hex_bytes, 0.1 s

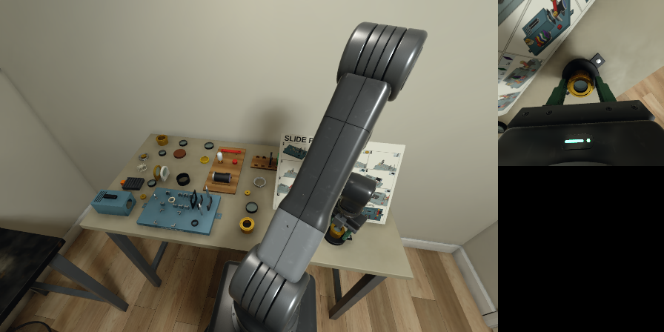R 308 711 400, 0 100 0, 65 0 -76, 55. Base. Camera 751, 0 70 71, 100 0 0

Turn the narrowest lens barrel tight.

8008008007FD7FF9A6D6D800800800
